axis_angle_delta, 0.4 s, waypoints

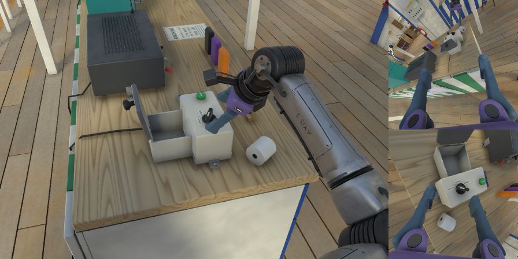R 544 -462 176, 52 30 -80, 79 -54 30, 73. L 481 86 334, 23 -89 -39, -93 -9 -34, 100. Camera -5 -265 623, 73 -19 -65, -25 -97 0

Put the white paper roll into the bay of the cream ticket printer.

right position: -3.9 -10.1 -6.1; rotation: 0.82 -0.11 -0.57 21.7; gripper: 7.6
left position: 0.0 0.0 0.0; rotation: 0.53 -0.34 0.78 0.1
